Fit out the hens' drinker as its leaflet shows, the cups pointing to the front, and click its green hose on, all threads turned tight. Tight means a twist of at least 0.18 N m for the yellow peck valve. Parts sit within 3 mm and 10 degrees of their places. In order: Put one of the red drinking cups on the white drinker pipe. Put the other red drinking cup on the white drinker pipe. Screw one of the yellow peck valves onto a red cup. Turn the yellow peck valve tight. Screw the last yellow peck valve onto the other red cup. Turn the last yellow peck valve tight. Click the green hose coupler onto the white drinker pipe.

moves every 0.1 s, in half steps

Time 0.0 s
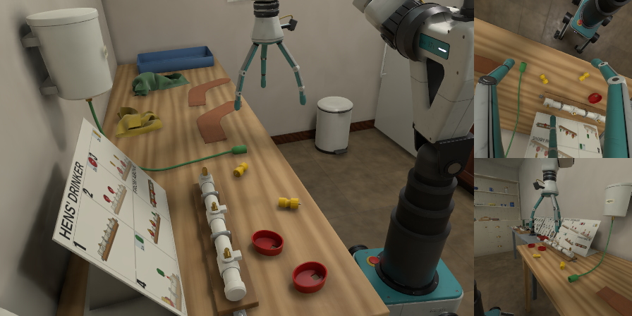C532 R520585466500600500506500400175t500404700i583548700m417548700e556497546

R503498497
B499505500
B497518500
B494534499
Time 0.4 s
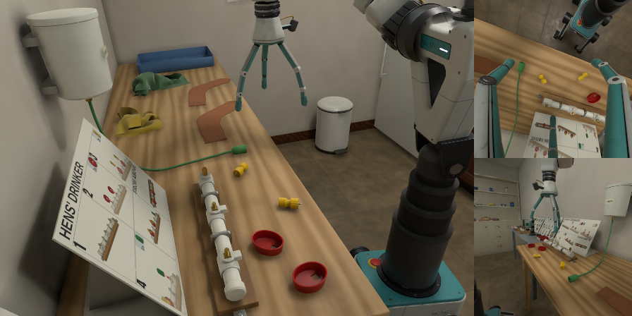C532 R521586464500600499506499400175t500404700i583548700m417548700e556497543

B492546499
B492549499
B493542499
B495527500
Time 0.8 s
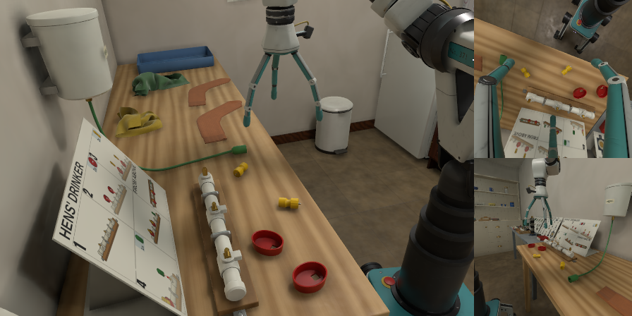C532 R526585440500600501506501400175t500404700i583548700m417548700e560496522

B498510500
hold
hold
hold
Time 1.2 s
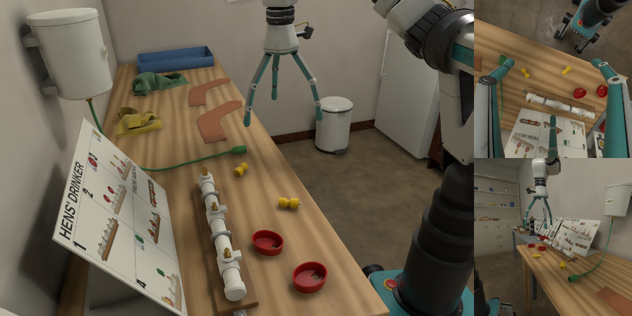C532 R526585444500600499506499400175t500404700i583548700m417548700e563498524

hold
hold
hold
hold
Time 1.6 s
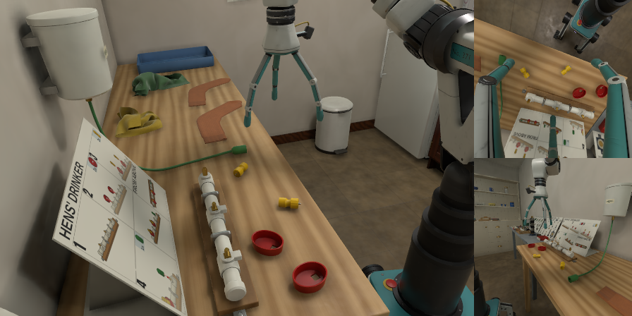C532 R526585442500600500506500400175t500404700i583548700m417548700e562497522

hold
hold
R503498497 B500500500
R504502483500498500500t500506500i495497500m505497500
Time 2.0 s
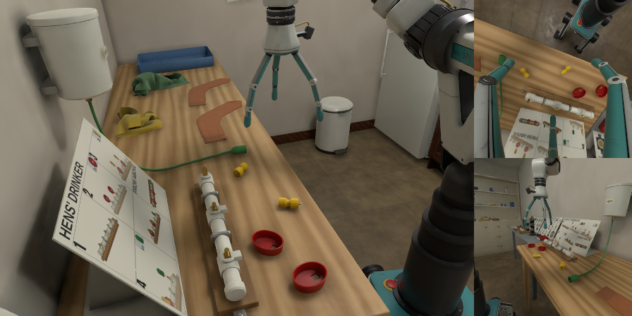C532 R526585442500600500506500400175t500404700i583548700m417548700e562497522

R506510462500490500500t500512500i490494500m510494500
R507528428500466500500t500512500i490494500m510494500
R508544400500438500500t500511500i491495500m509495500
R511560376500412500500t500511500i490495500m510495500
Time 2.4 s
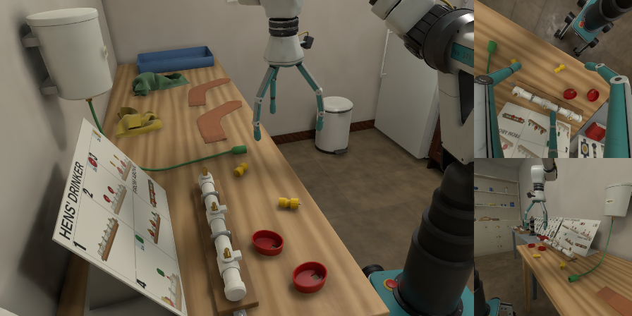C532 R527590430500600500527500404148t500420700i570540700m430540700e556498514

R513570363500396500500t500511500i491495500m509495500
R513574358499386501500t500511500i491495500m509495500e420550381
R514578356499382501500t500511500i491494500m509494500e427554377
R514578356499382501500t500511500i491494500m509494500
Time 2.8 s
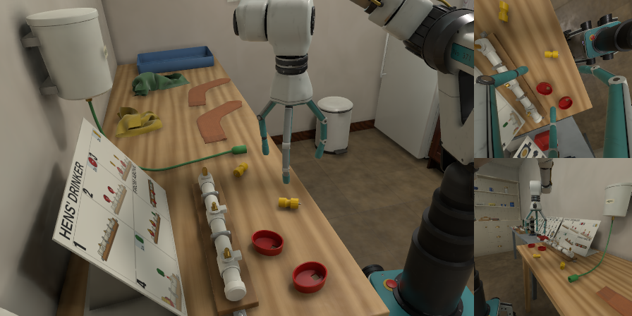C532 R528603408501600501579500438118t500436700i557533700m443533700e543504494

R514580356499382501500t500511500i490494500m510494500
R514584359497382500500t500511500i490495500m510495500
R514586362497384500500t500510500i490495500m510495500
R514586368497386500500i493496500m507496500
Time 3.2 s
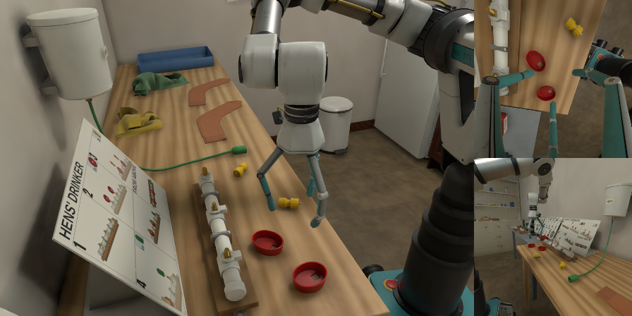C532 R530616385501600501600499499090t500450700i545526700m455526700e534517472

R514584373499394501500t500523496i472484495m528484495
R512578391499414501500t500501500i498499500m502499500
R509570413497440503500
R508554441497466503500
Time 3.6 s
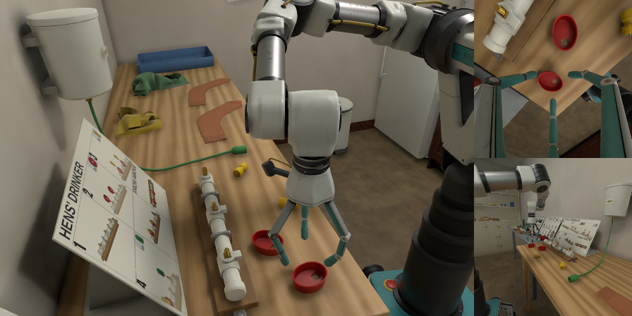C532 R531629368501600501590499544080t500453700i540523700m460523700e532529454

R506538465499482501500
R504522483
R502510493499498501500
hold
